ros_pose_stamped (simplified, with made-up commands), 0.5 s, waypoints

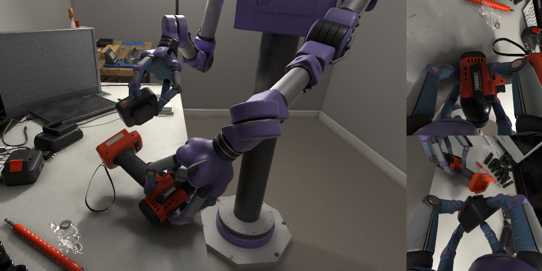R 562 -268 184, 74 8 -67, -1 -99 -13, 60, tips 0 -43 176, 51 1 177, -2 37 178, -38 0 178. L 757 -84 55, 12 -59 -80, 50 -66 56, 71, tips 0 51 178, 43 -12 176, 14 -40 172, -51 2 177. Camera 1173 144 466, -83 -31 -46, -39 92 7
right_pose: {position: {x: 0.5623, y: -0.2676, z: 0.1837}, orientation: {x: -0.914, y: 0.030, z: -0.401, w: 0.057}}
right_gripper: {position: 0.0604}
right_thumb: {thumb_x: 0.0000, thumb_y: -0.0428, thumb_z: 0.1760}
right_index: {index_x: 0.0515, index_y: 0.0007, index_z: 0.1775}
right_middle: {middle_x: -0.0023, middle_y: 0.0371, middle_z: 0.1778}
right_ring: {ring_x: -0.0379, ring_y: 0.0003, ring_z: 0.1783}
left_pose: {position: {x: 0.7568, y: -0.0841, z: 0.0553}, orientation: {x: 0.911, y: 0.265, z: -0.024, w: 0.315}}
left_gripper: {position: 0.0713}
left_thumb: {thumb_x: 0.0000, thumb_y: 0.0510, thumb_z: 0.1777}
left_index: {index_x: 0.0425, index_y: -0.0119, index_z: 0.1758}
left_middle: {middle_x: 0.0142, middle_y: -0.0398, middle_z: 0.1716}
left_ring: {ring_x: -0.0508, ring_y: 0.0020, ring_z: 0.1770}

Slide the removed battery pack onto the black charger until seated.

right_pose: {position: {x: 0.5614, y: -0.2702, z: 0.1844}, orientation: {x: -0.913, y: 0.024, z: -0.404, w: 0.050}}
right_gripper: {position: 0.0455}
right_thumb: {thumb_x: -0.0020, thumb_y: -0.0143, thumb_z: 0.1640}
right_index: {index_x: 0.0145, index_y: -0.0033, index_z: 0.1605}
right_middle: {middle_x: 0.0037, middle_y: 0.0102, middle_z: 0.1648}
right_ring: {ring_x: 0.0068, ring_y: -0.0101, ring_z: 0.1479}
left_pose: {position: {x: 0.7567, y: -0.0834, z: 0.0588}, orientation: {x: 0.909, y: 0.261, z: -0.028, w: 0.324}}
left_gripper: {position: 0.0563}
left_thumb: {thumb_x: 0.0000, thumb_y: 0.0231, thumb_z: 0.1660}
left_index: {index_x: 0.0105, index_y: 0.0031, index_z: 0.1598}
left_middle: {middle_x: 0.0014, middle_y: -0.0099, middle_z: 0.1587}
left_ring: {ring_x: -0.0119, ring_y: -0.0011, ring_z: 0.1610}
